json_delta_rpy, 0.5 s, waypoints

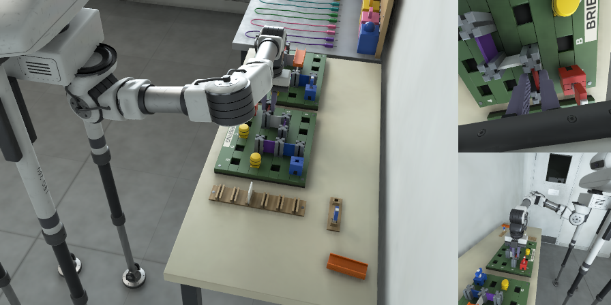R 621 292 898, 0 0 -100, -100 1 0, 15. Base. Camera 760 -872 1807, -16 71 -69, 98 22 0

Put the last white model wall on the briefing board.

{"arm": {"position": {"x": 1.6, "y": -100.9, "z": 31.6}, "rotation": {"roll": 0.0, "pitch": 0.1, "yaw": 0.0}, "grip": 0.18}, "base": {"forward": 0.1, "left": 0.0, "turn_left": 0.0}}
